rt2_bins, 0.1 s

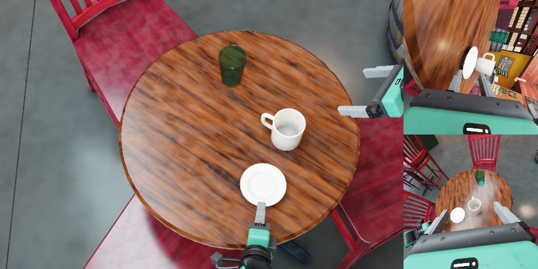R 451 -390 1074, 74 11 -66, 4 -99 -11, 110. L 501 -129 781, 44 -81 -40, 19 -35 92, 40. Camera 322 286 2180, 28 -32 -90, -80 -60 -3

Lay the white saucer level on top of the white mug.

0 128 128 128 128 128 128 0 130 124 125 128 128 128 162
